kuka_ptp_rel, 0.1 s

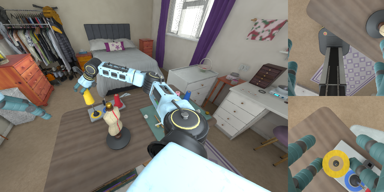R joints 78 54 -66 79 74 -61 99, 691 -309 263, 63 16 -76, 25 -97 0, 53, tips 19 -34 131, 19 34 131, -19 25 130, -19 -25 130. L joints 129 6 -100 71 -52 98 -26, 451 -15 405, 0 0 -100, 0 -100 0, 112, tips 19 66 131, 19 -66 131, -19 -66 131, -19 66 131. Torso joints 782. Base. Head -60 39. Camera 108 -65 623, 38 -67 -64, -87 -50 1

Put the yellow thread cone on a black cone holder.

R: PTP_REL {A1 -0.61, A2 0.00, A3 -0.26, A4 -0.06, A5 -0.19, A6 0.55, A7 -0.02}
R: GRIP(53.4)
